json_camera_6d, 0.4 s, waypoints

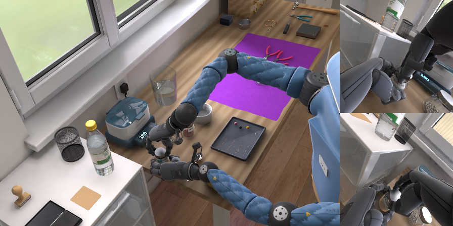R -34 143 1385, 9 74 67, -95 -13 27, 34, tips 18 22 123, 26 72 124, 6 73 124, -13 42 56. L -28 178 1415, -29 -20 93, 92 -32 22, 43, tips 18 -16 124, 26 -76 125, 6 -76 124, -14 -43 56. Camera 1847, -10 -74 -66
{"right": {"position": [-0.034, 0.143, 1.385], "rotation": [-0.291, 0.659, -0.694, -0.953, -0.134, 0.272], "gripper": 0.034, "thumb": [0.018, 0.022, 0.123], "index": [0.026, 0.072, 0.124], "middle": [0.006, 0.073, 0.124], "ring": [-0.013, 0.042, 0.056]}, "left": {"position": [-0.028, 0.178, 1.415], "rotation": [-0.258, -0.924, -0.283, 0.920, -0.324, 0.219], "gripper": 0.043, "thumb": [0.018, -0.016, 0.124], "index": [0.026, -0.076, 0.125], "middle": [0.006, -0.076, 0.124], "ring": [-0.014, -0.043, 0.056]}}

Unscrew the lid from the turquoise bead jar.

{"right": {"position": [-0.032, 0.145, 1.392], "rotation": [-0.029, 0.671, -0.741, -0.995, 0.051, 0.085], "gripper": 0.017, "thumb": [0.024, 0.074, 0.096], "index": [0.024, 0.043, 0.113], "middle": [0.006, 0.045, 0.112], "ring": [-0.013, 0.042, 0.056]}, "left": {"position": [-0.028, 0.176, 1.415], "rotation": [-0.246, -0.926, -0.287, 0.923, -0.314, 0.220], "gripper": 0.029, "thumb": [0.024, -0.071, 0.097], "index": [0.023, -0.045, 0.115], "middle": [0.006, -0.047, 0.112], "ring": [-0.013, -0.043, 0.056]}}
